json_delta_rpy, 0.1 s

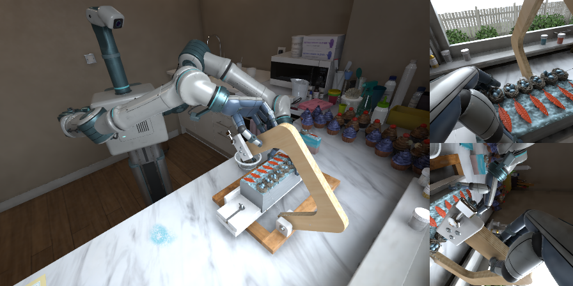R 611 308 1175, 70 21 -68, -27 96 1, 20, tips 15 28 122, 21 64 123, 4 62 123, -13 62 120, -28 63 108. L 570 422 1012, 23 -51 -83, -96 -27 -11, 91, tips 14 8 122, 21 -102 119, 4 -93 123, -13 -110 117, -29 -103 97. Camera 980 40 1453, -79 29 -53, 40 91 -9

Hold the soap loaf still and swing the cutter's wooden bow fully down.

{"right": {"position": {"x": -3.6, "y": -1.3, "z": -1.0}, "grip": 0.14, "thumb": {"thumb_x": -0.5, "thumb_y": 1.7, "thumb_z": 0.0}, "index": {"index_x": 0.0, "index_y": -2.2, "index_z": -1.0}, "middle": {"middle_x": 0.0, "middle_y": 2.8, "middle_z": 0.1}, "little": {"little_x": 1.0, "little_y": -1.2, "little_z": 0.1}}, "left": {"grip": 0.82}}
